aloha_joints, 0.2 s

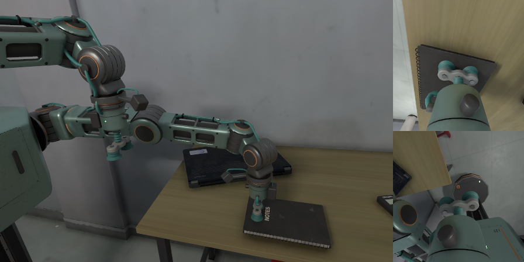R joints 142 -9 68 79 70 -56 -2, 454 76 286, 0 0 -100, 0 -100 0, 40. L joints 95 2 -12 20 -41 -72 35, 742 246 28, -1 1 -100, 1 100 1, 0. Torso joints 525. Camera 781 -337 525, -30 87 -38, 95 30 -8
[1.666, 0.036, -0.217, 0.351, -0.712, -1.252, 0.615, 0.00, 2.485, -0.163, 1.195, 1.380, 1.222, -0.985, -0.026, 1.00, 0.525]

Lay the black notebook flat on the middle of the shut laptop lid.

[1.808, 0.035, -0.458, 0.552, -1.025, -1.056, 0.833, 0.00, 2.484, -0.163, 1.195, 1.380, 1.222, -0.984, -0.027, 1.00, 0.526]
